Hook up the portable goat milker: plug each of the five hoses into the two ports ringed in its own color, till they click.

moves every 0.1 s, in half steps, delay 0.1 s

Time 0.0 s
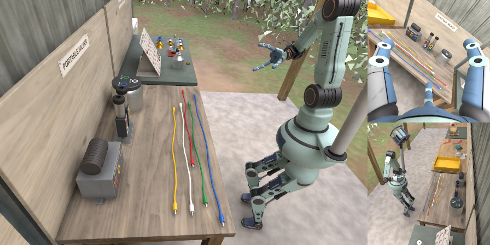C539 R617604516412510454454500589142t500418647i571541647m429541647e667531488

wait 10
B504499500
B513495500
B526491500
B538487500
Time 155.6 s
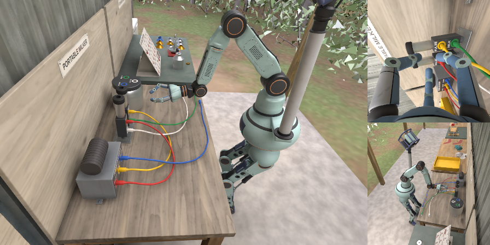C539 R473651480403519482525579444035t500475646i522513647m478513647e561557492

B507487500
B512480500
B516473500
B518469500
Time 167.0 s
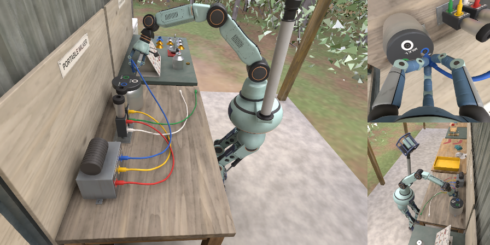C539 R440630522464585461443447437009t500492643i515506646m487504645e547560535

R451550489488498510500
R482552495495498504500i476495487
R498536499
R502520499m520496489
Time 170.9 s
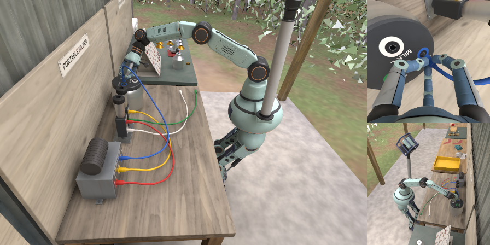C539 R428646520466575443442436450009t500492643i514508646m487506645e533582541

R498506494t501500500
R497506497t501500500
R495508497
R496508499
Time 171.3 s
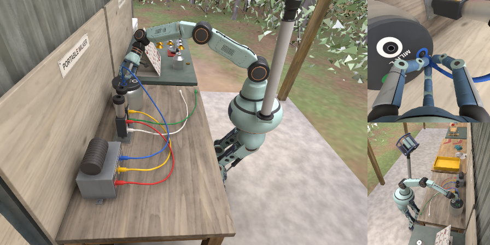C539 R428646519466575443442436450010t500492643i514508646m487506645e533582540

R496506501t501499501i475494485
Rt501499501
R497508503t501499501
R499506504
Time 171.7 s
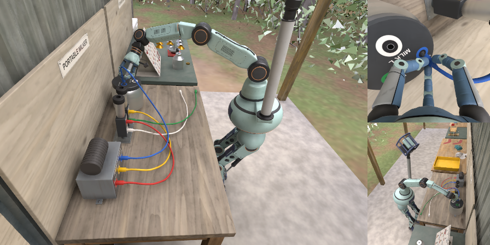C539 R428646519466575443442436450010t500492643i514508646m487506645e533584541

Rt501500500i476493486
R502508499t501500500
R501512498t501500500
Rt501500500
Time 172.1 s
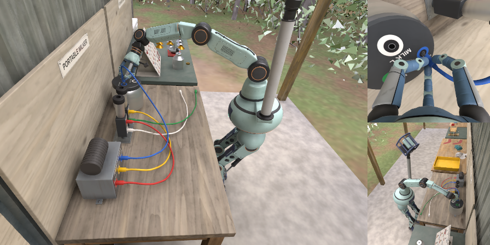C539 R428646520466575443442436450010t500491643i514508646m487506645e533583541

Rt501500500
Rt501500500m521496489
hold
hold
R500504500
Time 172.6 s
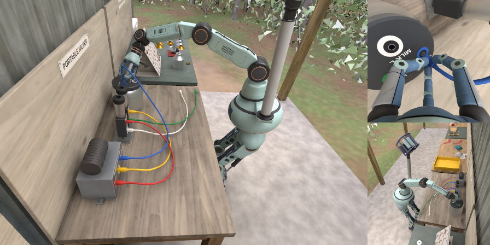C539 R428646520466575443442435450010t500492643i514509646m487506645e533583541

R500498500
R499490498
R499482498t501500500
R500480500t501500500
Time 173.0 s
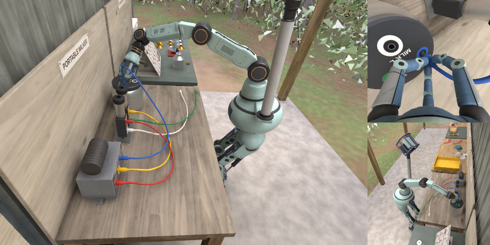C539 R428646520466575443442436450010t500491644i514508646m487505645e533583541

R500484500t501501500
R500488500t501501500
Rt501501500
R500498500t501501500
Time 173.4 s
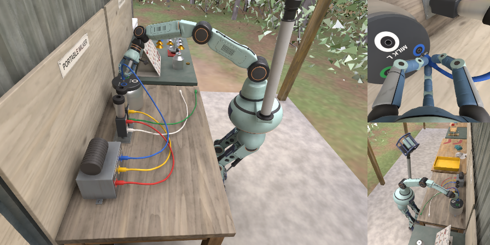C539 R428642519466575443442436450010t500491644i514507646m487506645e534582540

Rt501501500
Rt501501500
R502500499
Rt501501499i475495486m521496489
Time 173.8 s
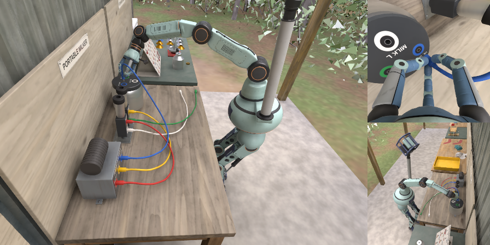C539 R428642519466575443442436450010t500491644i514507646m487506645e534582540

Rt501501499
R500502500t501501499
R502510501497500505500t501501500
R505522503495502512500t501501500
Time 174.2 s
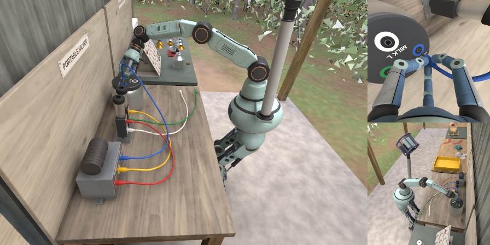C539 R428642519466575443442436450010t500491644i514507646m487505645e534581540

R505522503t501501500
R502516501t501501499
R496512499t501501499i475496486
R495510497t501501499
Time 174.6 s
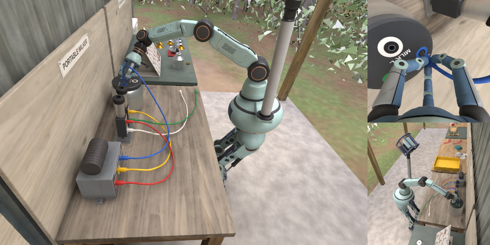C539 R429645520462572442445432452010t500491644i514507646m487505645e535579541

R498510499t501501500
R500514500t501500500
Rt501500500m521495489
Rt501500500
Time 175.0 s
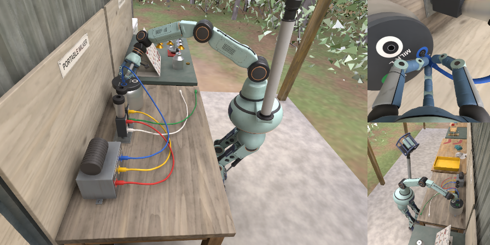C539 R428646520461572442446431452010t500492643i514508646m487506645e535580541

Rt501500500
Rt501500500
Rt501500501
Rt501500501
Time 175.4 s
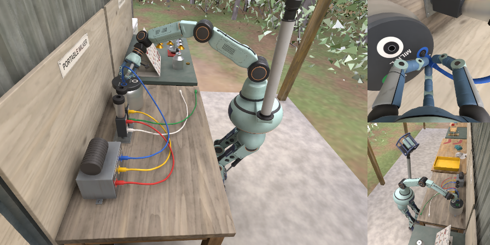C539 R428647520461572442446431452010t500492643i514508646m487507645e535580541

R500510500t501500500
R501506504t501500500
R501506504t501500500
R502506499t501500500
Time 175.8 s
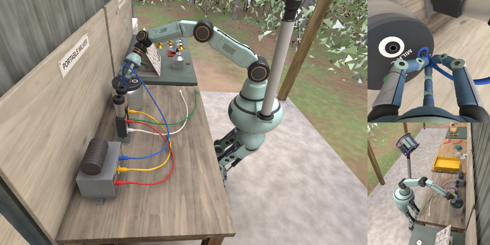C539 R428646520461572442445432452010t500492644i514508646m487506645e535580541

R503506497t501500500
R503506495t501500500
R500506494t501500500
R498506492t501500500m520494489
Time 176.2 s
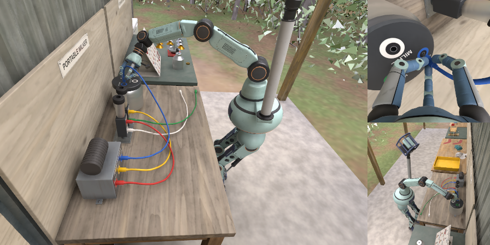C539 R429646520461572442446432452010t500491644i514508646m487507645e535579541

Rt501501500
R497502497t501501499
R496502499t501501499
R494502502t501501499
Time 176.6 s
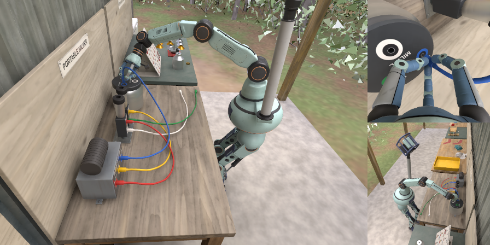C539 R428647519462572442445432451010t500491644i514507646m487506645e535579541

R495502504t501501500
R497502505t501501500
R499502504t501501500
R499502504t501501500m522495488
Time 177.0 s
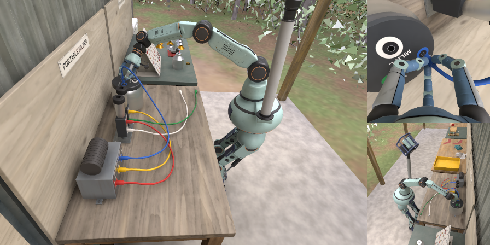C539 R428647519462572442445432451010t500491644i514508646m487505645e534581541

R501504504t501501500i476495487
R502506499t501501500
R503506497t501501500
Rt501501499
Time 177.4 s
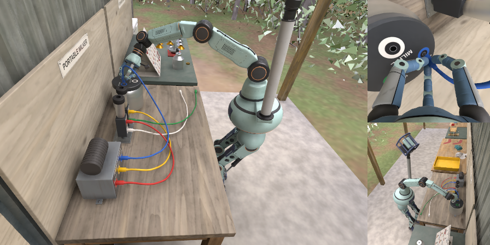C539 R428647520462572442445432452010t500491644i513508646m486505645e534580541

Rt501501499
Rt501500499
Rt501500500m522496489
R499508498t501500500
R499512498t501501500
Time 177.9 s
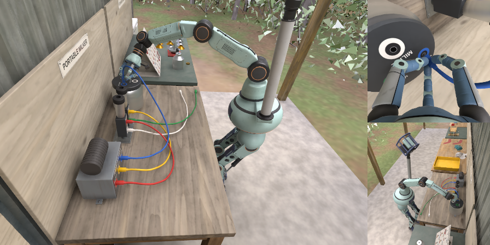C539 R428647520462572442445432452010t500491644i513508646m486505645e535580541

R499516498t501501500i477494487m522496488
R499518498t501500500
Rt501500500i477494487
Rt500507496i482489490m518491490
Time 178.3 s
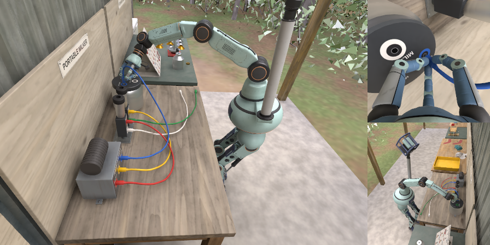C539 R428648520461571442446431452010t500492644i514509646m487507645e535580541

R497514497i482488489
hold
Rt500502498
Rm515493491
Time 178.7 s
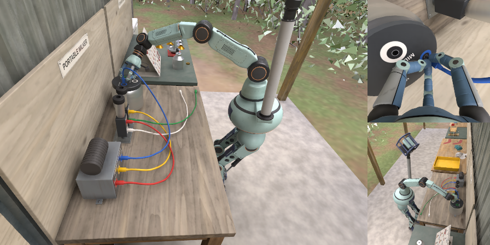C539 R428650520462572442445432452000t500497641i511500643m491504644e534581541

R499498498505502496500t500499500i488497494m510495493
R501494498514508492500t500492503i497502498m502500498
R501492496520512488500t500484506i507508503m492506502
R501494496521512486500t500482506i511510503m488508503
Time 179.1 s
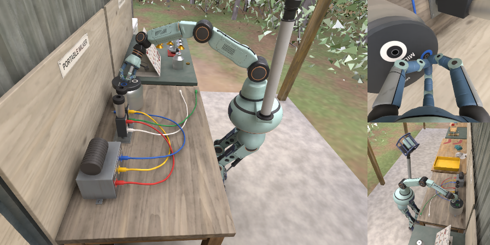C539 R428649520463577448441437449002t500494641i511500643m491504643e534580540

R499496496523512485500i509510503
R498496494523512487500i505506502
R496494493523512487500
R493492490523512485500
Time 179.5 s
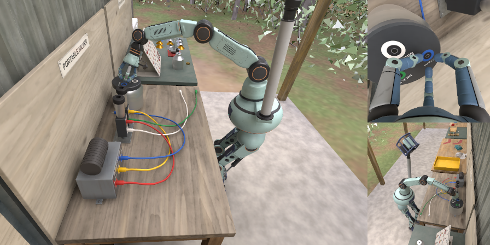C539 R428649519467588466430453446029t500478646i519511646m481511646e534578534

R493494491520512488500t500499500
R494496493514510492500
R497496497
R499500498504502499500
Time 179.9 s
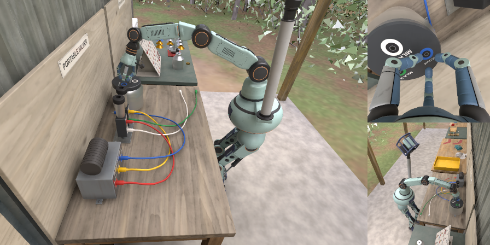C539 R427647518472594480423465447030t500477646i520511647m480512646e532583529

hold
R500500500
hold
hold
R500474500t500497500i503502500m497501500
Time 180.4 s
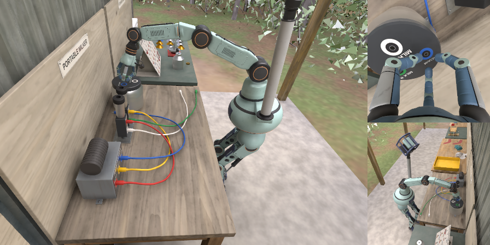C539 R427647518472594481423466447030t500477646i520511647m480512646e531584528

R501446498500498500500
R509418493503494503500
R520412488508488506500
R544464473513478503500
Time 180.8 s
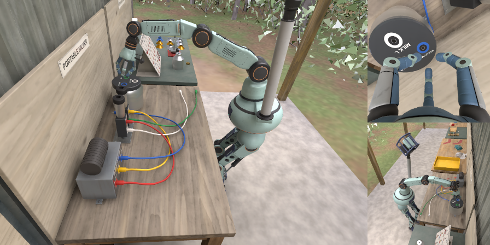C539 R428637517471594481424466445035t500474646i522513647m478512646e533581528

R569534458519468495500
R578572451521462492500
R578582451521460492500
R578588453521456492500
